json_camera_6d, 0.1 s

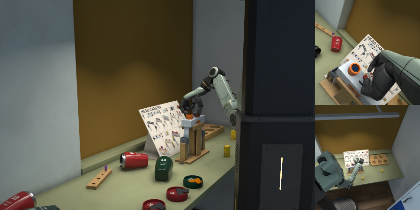R 180 56 1669, -4 98 17, -94 -10 31, 12, tips 22 35 128, 23 78 130, 8 53 89, -13 48 80. Base. Camera 1327, -1 -99 -16
{"arm": {"position": [0.180, 0.056, 1.669], "rotation": [-0.325, 0.151, -0.934, -0.945, -0.097, 0.313], "gripper": 0.012, "thumb": [0.022, 0.035, 0.128], "index": [0.023, 0.078, 0.130], "middle": [0.008, 0.053, 0.089], "ring": [-0.013, 0.048, 0.080]}, "base": [0.000, 0.000, 0.000]}

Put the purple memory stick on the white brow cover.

{"arm": {"position": [0.179, 0.043, 1.666], "rotation": [-0.324, 0.150, -0.934, -0.945, -0.097, 0.313], "gripper": 0.011, "thumb": [0.022, 0.035, 0.128], "index": [0.023, 0.078, 0.130], "middle": [0.007, 0.053, 0.089], "ring": [-0.013, 0.048, 0.080]}, "base": [0.000, 0.000, 0.000]}
